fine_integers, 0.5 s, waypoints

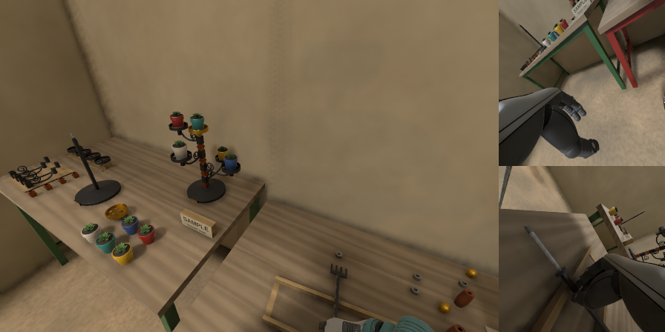R 338 -305 654, 19 -14 -97, 62 79 1, 2, tips 15 39 125, 22 56 125, 4 56 126. L 95 419 611, 0 0 -100, -100 0 0, 49, tips 15 -15 124, 21 -79 126, 4 -79 125. Base. Head -15 31. Camera 175 -24 1335, 83 -23 -51, -26 -96 0
33849,-30463,65379,9494,27465,-1077,239,1512,3887,12451,2183,5619,12531,416,5632,12600,9484,41931,61063,22246,-22165,41,4946,1517,-1470,12418,2104,-7910,12556,416,-7921,12537,0,0,0,-2671,5373

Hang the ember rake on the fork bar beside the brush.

34237,-30812,67759,10073,29140,-316,0,1786,6115,11496,1980,4351,11968,426,4755,12199,9486,41932,61063,22245,-22165,41,4942,1529,-1417,12418,2101,-7919,12554,420,-7927,12533,11,7,3,-2661,5378
